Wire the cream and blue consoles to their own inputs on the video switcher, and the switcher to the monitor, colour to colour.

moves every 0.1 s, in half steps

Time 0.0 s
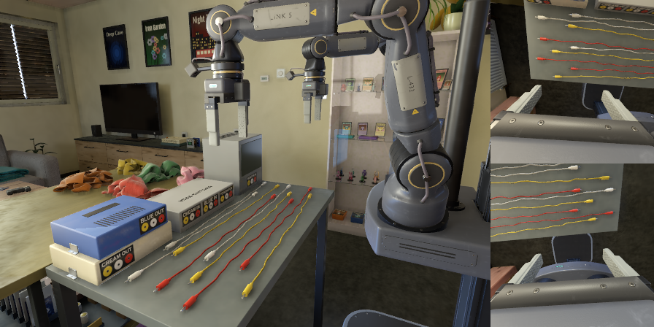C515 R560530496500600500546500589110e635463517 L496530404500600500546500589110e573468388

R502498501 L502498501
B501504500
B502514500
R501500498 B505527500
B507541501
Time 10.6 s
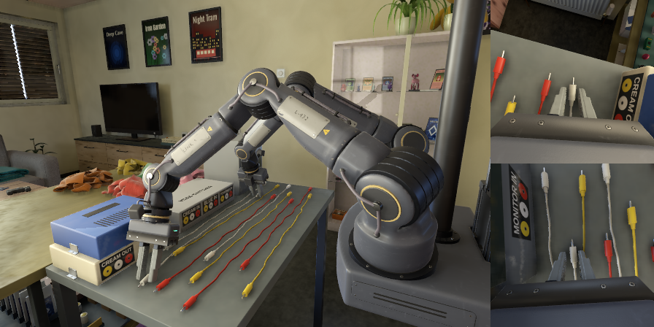C515 R513608528519591536589500454021e543504461 L446608389488591461404500529021e515505414

R502498501500500500479 L502498501500500500479
hold
R500498500
hold
hold
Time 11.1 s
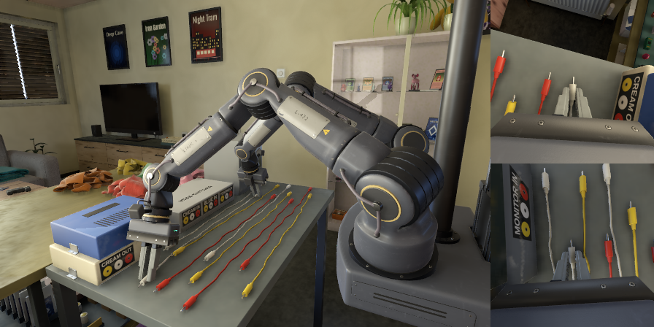C515 R513607528519591536589500454011e543504461 L446608389488591461404500529011e515505414

hold
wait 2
R501486496500498500500 L503486503500502500500
R498470490500496500500 L504468509500506500500
R493446481500486500500 L507446519500516502500
R489430474500476500500 L511432526500528500500
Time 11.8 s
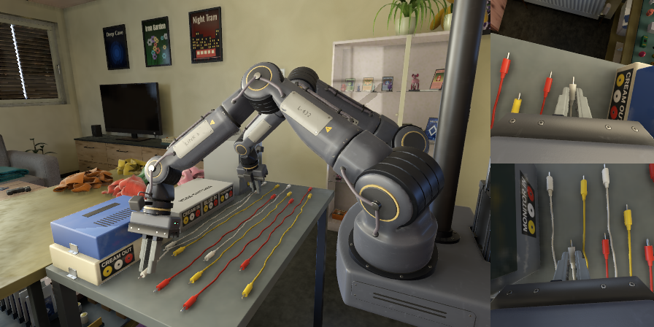C515 R512602526517591537591500458010e545500459 L446602391486591462406500534011e518501414

R486424466500468500500 L512424532500536500500
R485432463500468500500 L512430532500536500500
R478442454500466500500 L510442524500536500500
R474452445500466500500 L508454515500536500500
R474468436500466500500 L504468501500536500500
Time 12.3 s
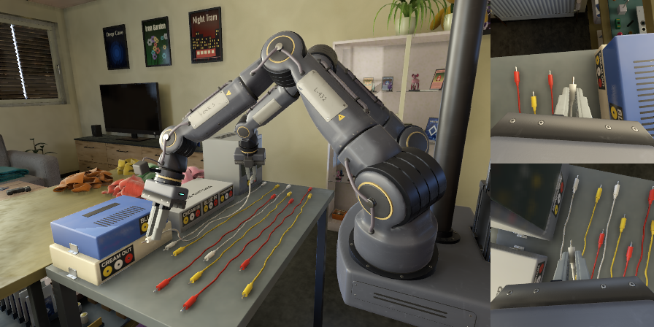C515 R507585515505591541599500487010e555486452 L449585398474591469423500563011e528486409

R471476433500468500500 L502476493500538500500
R470486429500468500500 L501484485500538500500
R470490427500466500500 L500490482500536500500
R472494427498466500500 L500496482500536500500
R472498427498466500500 L501498487500536500500
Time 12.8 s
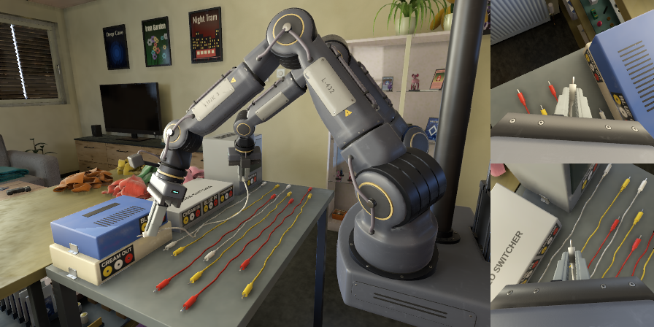C515 R499582498494591541599500515010e560482444 L449582395466591478446500584011e530478398

R472500429500466500500 L502498493500538500500
R470500427500466500500 L501496498500538500500
R472498427500468500500 L502498500500536500500
R472498429500468500500 L502498501500536500500
R473498431498468500500 L501498498500536500500
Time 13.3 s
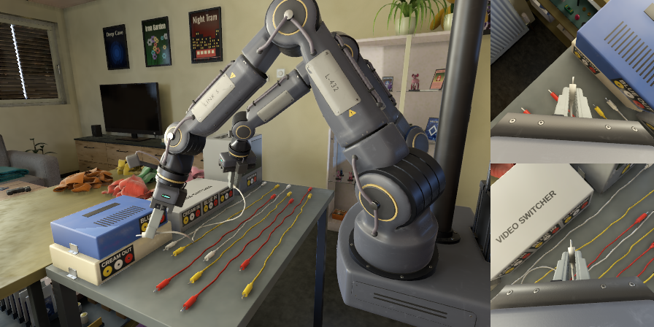C515 R491581479482591537590500544010e563481439 L449582394461591491477500597011e528474387

R470500429498466500500 L501500494500538500500
R470502429500466500500 L499502486502538500500
R470506429500466502500 L497504480502536500500
R467510432499466502500 L494512477500536500500
R466520436498466500500 L491524482500538500500
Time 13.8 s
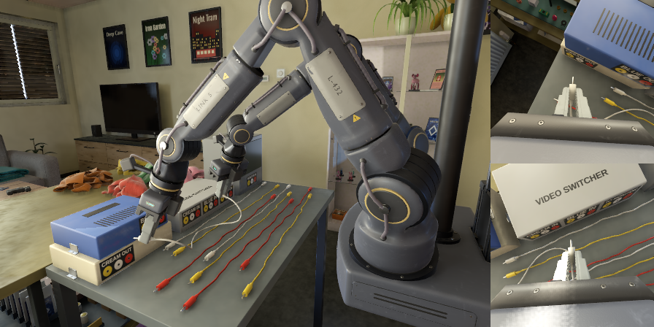C515 R482583458471591528570500572010e562482436 L447583390460591506514500599011e524474370

R464536453500466500500 L483540488500538500500
R464548470500468500500 L477554498500536502500
R469556493500472500500 L475562508500532502500
R473554509498478500500 L475562514500524500500
R473544517499486502500 L471550517500514500500
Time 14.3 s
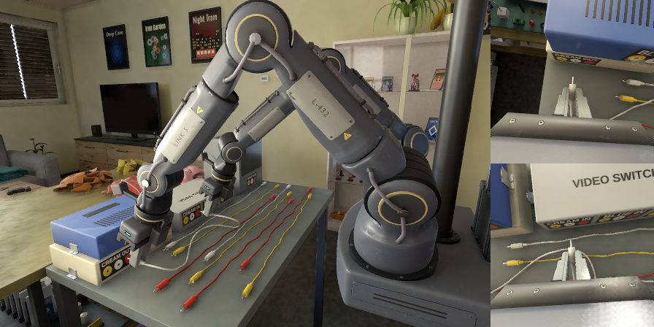C515 R473594451465592520549499587010e553491440 L442596389463591517541500591011e511485360

R472532519 L469536518
R477516514 L477518514
R486504510 L485506508
R495500505 L493498506
hold
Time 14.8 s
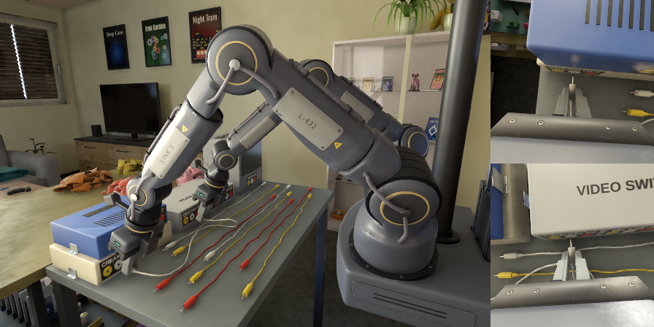C515 R467601455464591518546500589010e548496443 L435603393464591519545500589011e505491362

L502498501500502500500
hold
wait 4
L502496501
hold
hold
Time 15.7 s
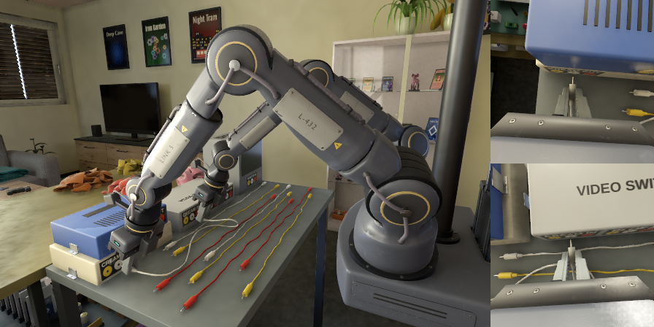C515 R467601455464591518546500589010e548496443 L435603393464591519546500589011e505491361

hold
R499498502 L500498502
R497498505502500500500 L497496503
R494498508 L491496506498500500500
R491498506 L489498507
R489498507 L491500506
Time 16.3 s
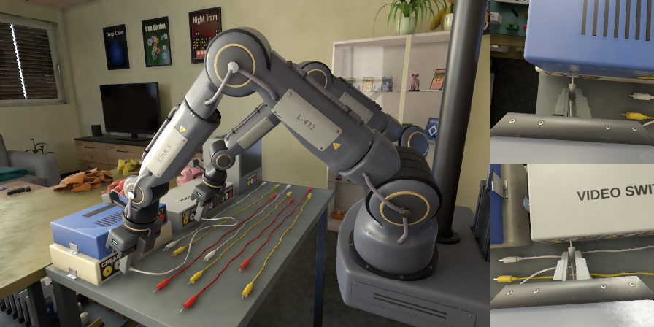C515 R465600456464591519546499589010e547497444 L433603394464592518546500589011e504492363

R491498506 L491498504
R493498506
hold
L499498502
R500498502
R499498502
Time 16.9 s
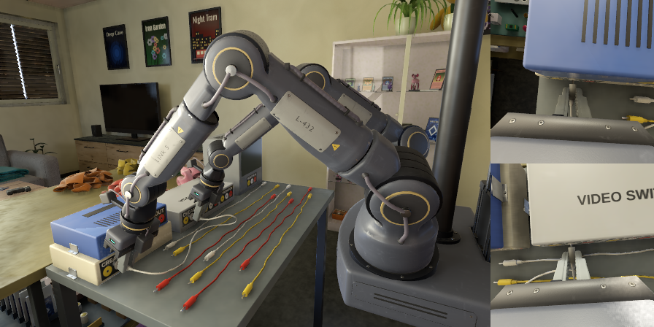C515 R464600457464591519546499589010e547498444 L432603395464592518546500589011e504493363

R493498506 L493496506500500502500
R488498509 L488496509
R484496510 L484496510
R482496511 L482494511
R482496511 L482494511
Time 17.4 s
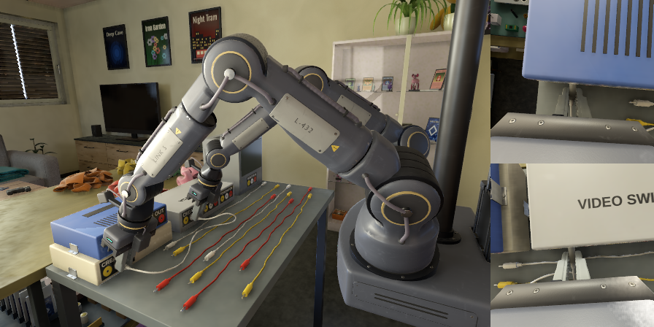C515 R463601457466592519546499589010e545500446 L430603395465592518546500589011e503494364

R480494511 L484494510
R485496508 L489494507
R493496504 L497496503
R499496502 L502496501
R504498499 L506498499
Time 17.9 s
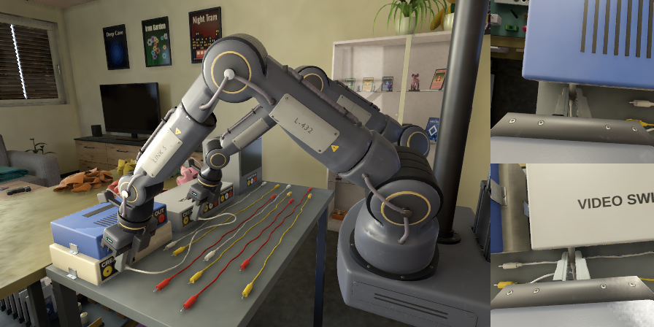C515 R463601457465592519546499589010e546499446 L430603395464592518546500589011e503494364

L506498500
hold
L506496500
hold
R502498501500500500510 L506496500500500500510
hold
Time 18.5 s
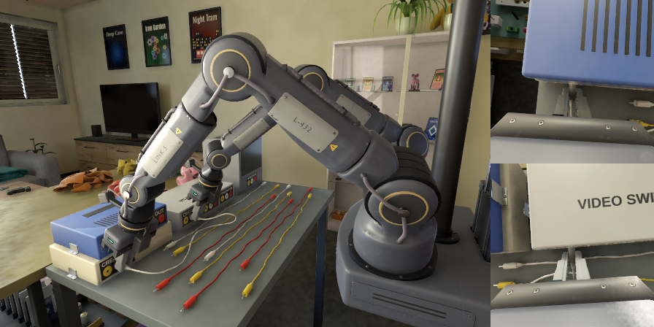C515 R463601457464592519546499589010e546499445 L430603395463591518546500589011e503493364

hold
hold
hold
hold
R504496499 L502498500
R508488500 L508486500500498500500
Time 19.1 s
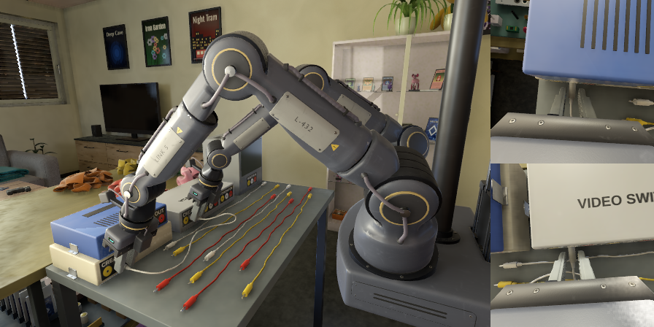C515 R463600457464591519546499589020e546499445 L431603395464591518546500589021e504493363

R517480504500504500500 L517472502500494500500
R536472522500514502500 L538460519500484500500
R554468542500526502500 L557456539500474500500
R560476559498532500500 L563466556500468500500
R558488568498536500500 L557482556500466500500
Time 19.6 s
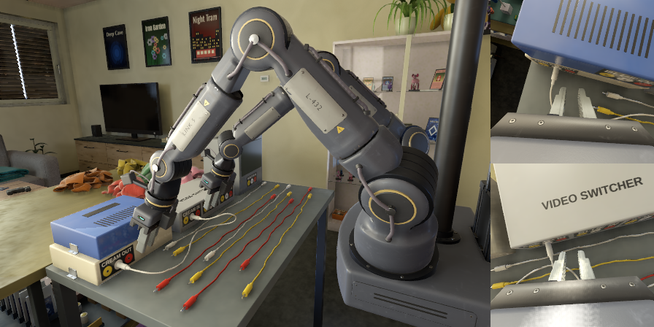C515 R474594467468591525562500578020e552491444 L443594404461591511527500596021e514483375

R556496575500536500500 L536494538498466500500
R554496575502536500500 L516498515498466500500
R556498577501538498500 L508500506500464500500
R556500575500536498500 L505498505500464500500
R556500577500536500500 L505498505500466500500
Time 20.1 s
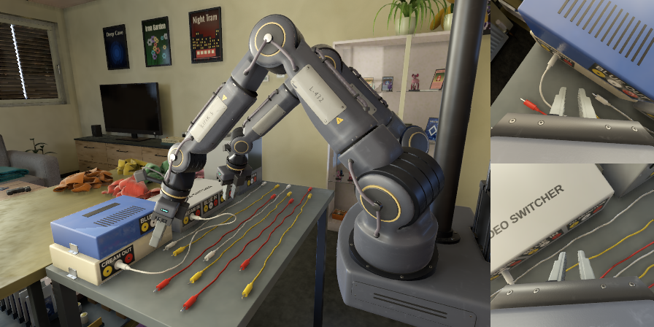C515 R488594487479591534585500553020e555487446 L446594408459591498494500600021e522482395

R556498577500536500500 L505498505500466500500
R555498573500536500500 L505498505500466500500
R556498575500536500500 L505498505500466500500
R554498575500536500500 L507498504498464500500
R556498575502538500500 L505498503498464500500
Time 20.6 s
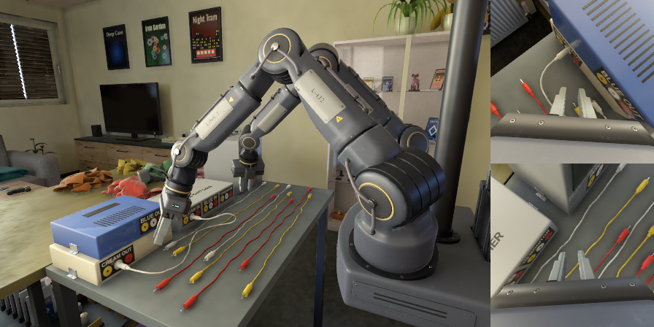C515 R501594505490592539597500526020e555486451 L447594409462591486466500594021e526486407

R558498576502538500500 L505498505500466502500
R555500573500536500500 L505498503500466502500
R554498575500536500500 L505498505500466500500
R554498575500536500500 L507500504500466500500
R556498575500536500500 L507500502500466500500
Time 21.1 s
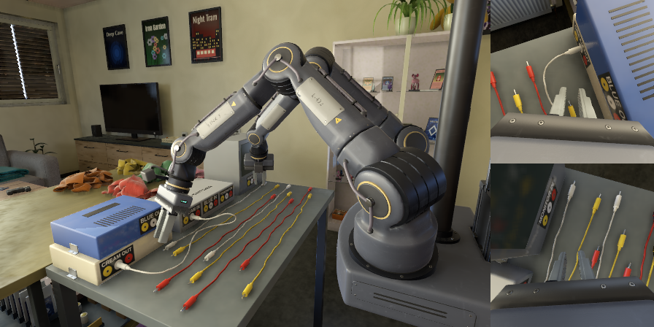C515 R515594525503591540600500492020e554488459 L448594410468591474438500579021e529492416

R556500575500536500500 L510498508500466500500
R553498573502536500500 L528498530500466500500
R555500571502536500500 L548500554500466500500
R546500561500530500500 L549502556500470500500
R537502549500522500500 L540502544500476500500
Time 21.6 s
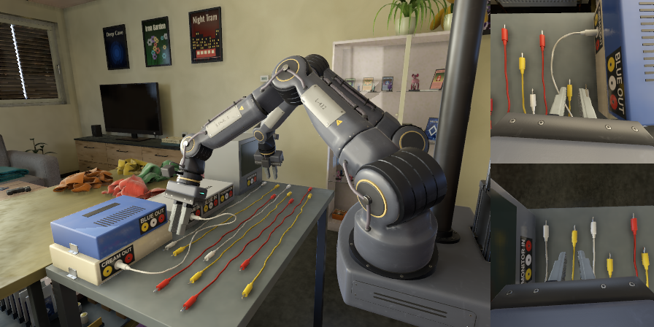C515 R529594544516591537592500461020e552492470 L456594420477591466417500556021e535498425

R524502531500516500500 L528504528500484500500
R515504517500510500500 L516504517500492500500
R508502506 L508504506
hold
hold
hold
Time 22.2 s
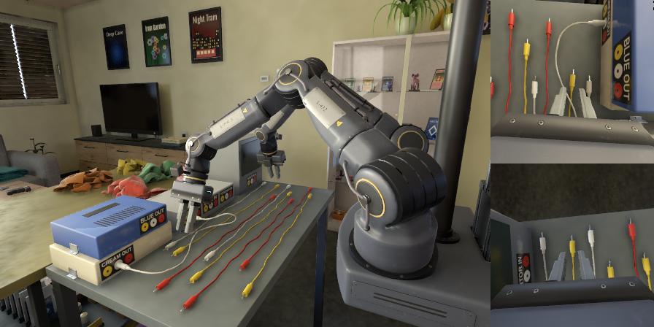C515 R533595549519591535588499453020e552493474 L460595424480591464413500550021e537500428

hold
hold
R499498496 L501500494
hold
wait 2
R502508501502502500500 L499508496
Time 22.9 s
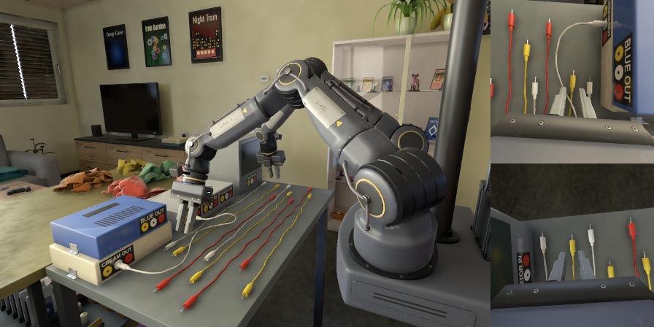C515 R532595549519591535588499453020e552493474 L460595424480591464413500550021e537500428

R505520505502504500500 L496518491
R508532508500504502500 L492532485
R509538510500504502500 L492538483
R509540512502504500500 L492540483
R507534511 L492534485
